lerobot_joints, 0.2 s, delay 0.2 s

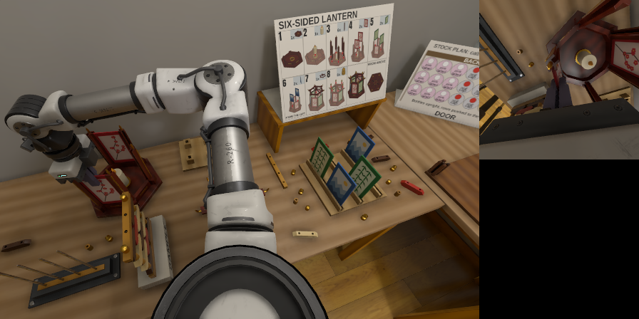R joints 1 99 -95 101 -82 84 3, 570 390 173, 1 0 -100, 99 12 0, 3. Torso joints 676. Base. Head 0 52. Camera 245 0 680, 62 0 -79, 0 -100 0
{"j1.pos": 0.7, "j2.pos": 99.4, "j3.pos": -94.8, "j4.pos": 101.4, "j5.pos": -82.0, "j6.pos": 83.6, "j7.pos": 3.0, "grip.pos": 3, "t1.pos": 675.9, "forward.pos": 0.0, "left.pos": 0.0, "turn_left.pos": 0.0, "pan.pos": 0.0, "tilt.pos": 52.0}

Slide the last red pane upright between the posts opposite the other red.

{"j1.pos": 0.7, "j2.pos": 99.3, "j3.pos": -94.9, "j4.pos": 101.5, "j5.pos": -82.0, "j6.pos": 83.5, "j7.pos": 3.0, "grip.pos": 28, "t1.pos": 675.8, "forward.pos": -0.2, "left.pos": -0.2, "turn_left.pos": 0.0, "pan.pos": 0.0, "tilt.pos": 51.9}
